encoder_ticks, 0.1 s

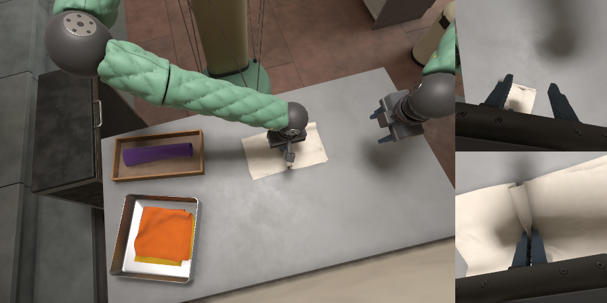R joints 94 14 -123 93 92 -58 77, 743 65 14, 0 0 -100, 1 -100 0, 4. L joints 100 46 -114 94 -78 79 -48, 809 301 170, -16 0 -99, 99 -3 -16, 60. Torso joints 723. Base. Camera 1028 -109 830, -36 -2 -93, 21 97 -10
3120,2208,652,3110,3096,1388,2927,4,3189,2575,748,3115,1161,2949,1504,60,723,0,0,2048

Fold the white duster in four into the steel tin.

3130,2214,659,3121,3101,1378,2928,5,3189,2575,748,3115,1161,2949,1504,60,722,0,0,2048
